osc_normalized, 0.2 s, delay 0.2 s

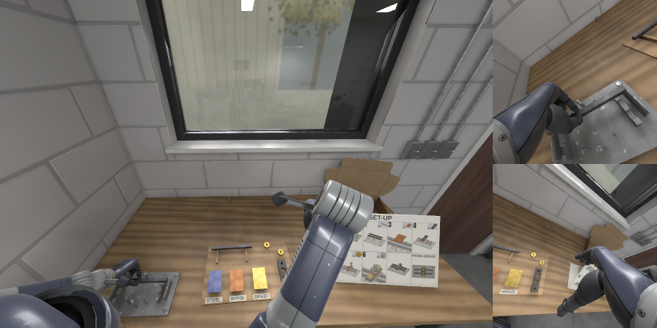R 466 -38 399, 0 0 -100, 100 0 0, 96, tips 15 -12 123, 21 106 124, 4 106 125, -13 107 122, -28 104 102. L 296 549 67, 4 -11 -99, -95 -32 0, 0, tips 16 -36 124, 16 -57 126, 7 -45 63, -10 -43 56, -22 -41 51. Base. Camera 118 32 800, 82 27 -51, 31 -95 0

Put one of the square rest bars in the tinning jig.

[0.000, 0.000, 0.000, 0.000, 0.000, 0.000, -1.00, 0.000, 0.000, 0.000, 0.000, 0.000, 0.000, 0.000, 0.000, 0.000, 0.000, 0.000, 0.000, 0.000, 0.000, 0.000, -0.002, 0.004, -0.058, 0.000, 0.000, 0.000, 1.00, 0.000, 0.000, 0.000, 0.000, 0.000, 0.000, 0.000, 0.000, 0.000, 0.000, 0.000, 0.000, 0.000, 0.000, 0.000, 0.000, 0.000, 0.000]
